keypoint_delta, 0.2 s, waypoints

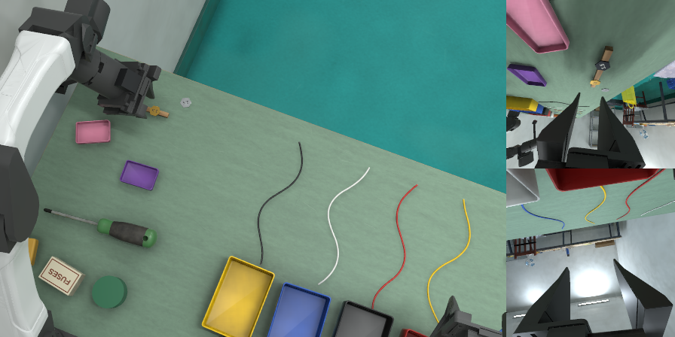R 323 852 0, 29 38 88, -95 3 30, 75. L -190 929 347, 61 78 -15, 31 -6 95, 35. Camera 975, 0 97 24, 100 0 0

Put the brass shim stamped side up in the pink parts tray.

L507514504498502493498498493
